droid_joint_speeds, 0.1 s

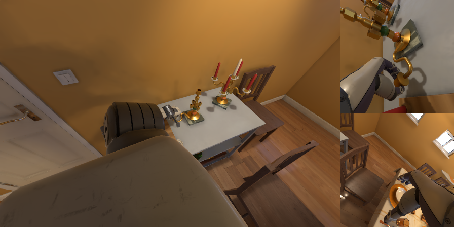R joints 56 77 -29 120 -105 86 -146, 487 -363 1316, 1 1 -100, 100 3 1, 96, tips 15 -12 123, 21 106 124, 4 106 125, -13 107 122, -28 104 102. L joints -25 35 18 88 13 -39 8, 344 606 849, -10 35 -93, -96 -27 1, 23, tips 15 -26 124, 24 -64 126, 6 -64 126, -9 -40 59, -21 -40 54. Torso joints 894. Base. Head 66 50. Camera 81 71 1601, 26 59 -77, 92 -40 0

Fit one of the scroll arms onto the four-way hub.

[0.01, -0.02, -0.01, 0.00, -0.01, 0.02, 0.00, 0.00, 0.000, 0.000, 0.000, 0.000, 0.000, 0.000, 0.000, 0.000, 0.000, 0.000, 0.000, 0.000, 0.000, 0.000, 0.000, -0.28, 0.00, 0.18, 0.46, 0.04, -0.24, 0.06, 0.92, 0.009, -0.029, -0.030, -0.003, 0.024, -0.021, 0.001, 0.020, -0.020, 0.001, -0.010, -0.006, 0.000, -0.003, -0.012, 0.000, 0.000, 0.000, 0.00, 0.00, 0.00]
